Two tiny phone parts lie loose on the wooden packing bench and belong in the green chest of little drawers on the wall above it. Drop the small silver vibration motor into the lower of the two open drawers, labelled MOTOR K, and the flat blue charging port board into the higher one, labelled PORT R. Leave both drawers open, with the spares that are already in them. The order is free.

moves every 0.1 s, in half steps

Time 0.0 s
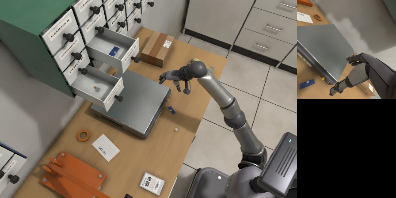C561 R529717388500600500411500545081t513490603i518589604m503590605r489590602e599719347

R500498497
Rm500499500
Ri498500500m500484499r500491501
Ri496500500m500463488r500464495
Ri496500500m501453468r502446473
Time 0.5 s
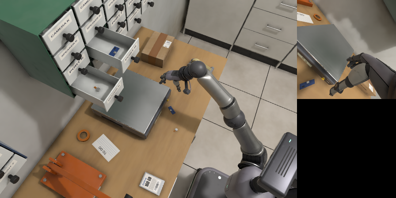C561 R529717388500600500411500545073t513490603i515589604m503562599r489566601e599719347

Ri497500500m502464463r502457456
Rm501484473r502480460
Rm501496488
Rm500499494
Rm500500496r500500498
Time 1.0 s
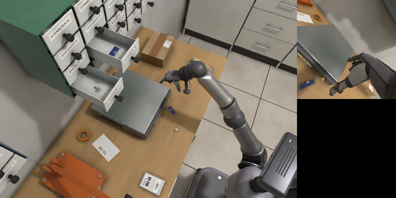C561 R529717388500600500411500545061t513489603i513589604m505537564r491534557e599719347

Rm500500497r500500499
Re511488497
hold
Re521472493
Re523468492
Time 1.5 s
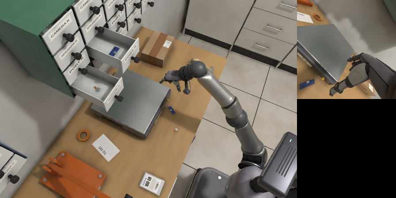C561 R528717388500600500411500545061t513489603i513589604m505537562r491534556e601717347

R500500497e527462490
Re525462492
Re524460493
Re524460493
Re523458494
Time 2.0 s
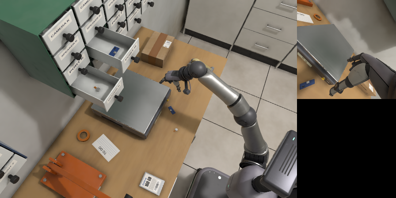C561 R528718388500600500411500545061t513489603i513589604m505537562r491534556e606708345

R501498499e523456494
Re523454494
Re520452494
Re520452494
Re518450496
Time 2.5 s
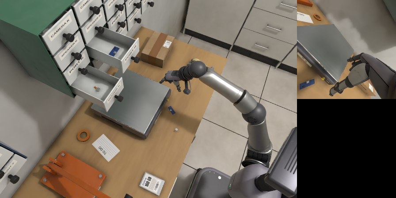C561 R529717388500600500411500545061t513489603i513589604m505537562r491534556e611698344

R500500497e517448497
Re514448497
Re514448497
Re513448499
Re510446499
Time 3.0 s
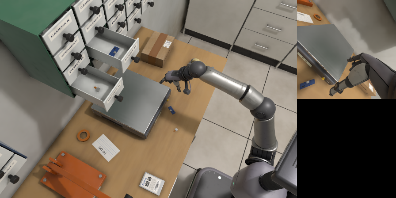C561 R529718388500600500411500545061t513489603i513589604m505537562r491534556e614686343

Re508446500
Re507446501
Re506448503
Re504448501
Re501450501
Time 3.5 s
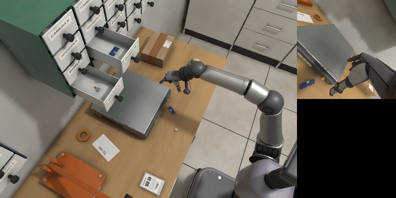C561 R529718388500600500411500545061t513489603i513589604m505537562r491534556e616675344

Re500450503
Re499452504
Re499452504
Re496452504
Re496452504
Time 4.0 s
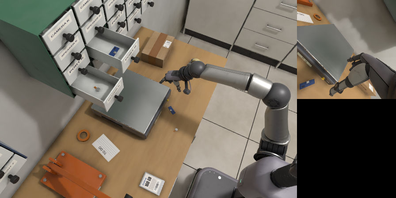C561 R529718388500600500411500545061t513489603i513589604m505537562r491534556e615664344

Re494454506
Re494456506
Re492456506
Re492456506
Re490456507
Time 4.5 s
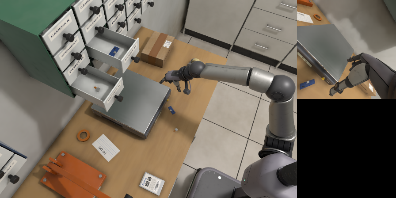C561 R529718388500600500411500545061t513489603i513589604m505537562r491534556e614653346

Re489458508
Re487458507
Re487458507
Re486458508
Re486458508
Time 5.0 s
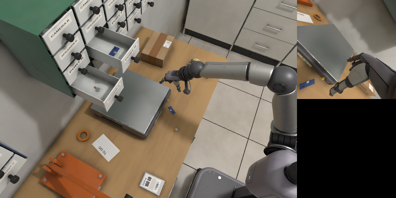C561 R529718388500600500411500545061t513489603i513589604m505537562r491534556e611644347

Re483460508
Re483462508
Re483464508
Re484466510
Re486470508
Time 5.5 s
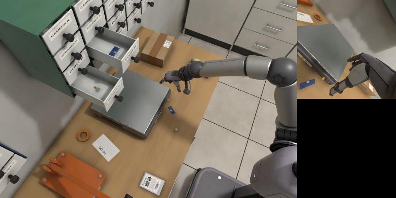C561 R529718388500600500411500545061t513489603i513589604m505537562r491534556e607636350

R500496497e487474507
Re489476506
Re489478506
Re489480506
Re490484504
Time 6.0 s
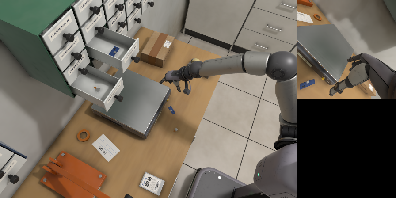C561 R529718388500600500411500545061t513489603i513589604m505537562r491534556e604631351

Re493486504
Re493488504
hold
Re496490501
hold
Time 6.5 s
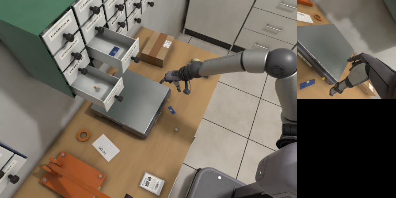C561 R529718388500600500411500545061t513489603i513589604m505537562r491534556e602628352

hold
hold
hold
hold
Re504498507
Re510498516
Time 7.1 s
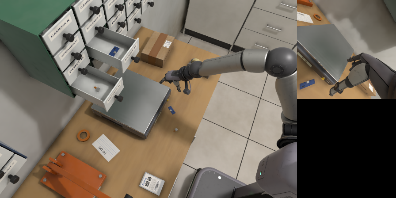C561 R528717388500600500411500545061t513489603i513589604m505537562r491534556e602628352

Re513500521
R501498499e517504523
Re518506524
Re521508527
Re524512533
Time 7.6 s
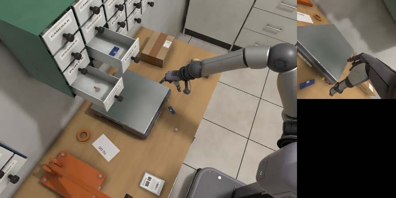C561 R529717388500600500411500545061t513489603i513589604m505537562r491534556e606629357

Re528516540
R500498497e532522547
Re537530554
Re541542561
R500498497e545554565
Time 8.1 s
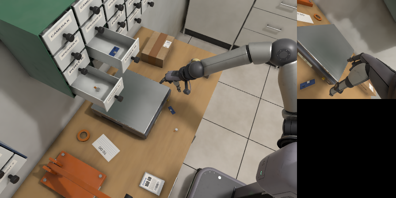C561 R529718388500600500411500545061t513489603i513589604m505537562r491534556e613634368

Re542564565
Re541572561
Re535576555
Re531580548
R501496499e523562534
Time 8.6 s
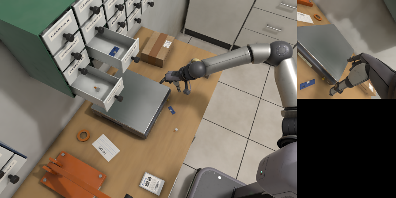C561 R529718388500600500411500545061t513489603i513589604m505537562r491534556e621650381

Re511536517
hold
hold
hold
hold
R503504486500504500500t500504501i500497501
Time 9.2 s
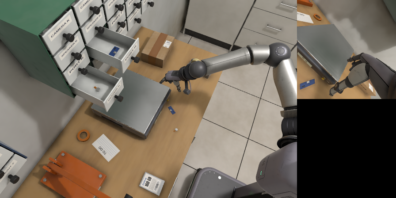C561 R529717388500600500411500545061t513489603i513589604m505537562r491534556e623654383

R507512470500510500500t500509500i499490499
R513524448501518501500t500511496i500489497
R520534429501526501500t500513490i500487488
R526546412501534501500t500512487i500489487
R527554402500538500500t500512490i500490491e455500486
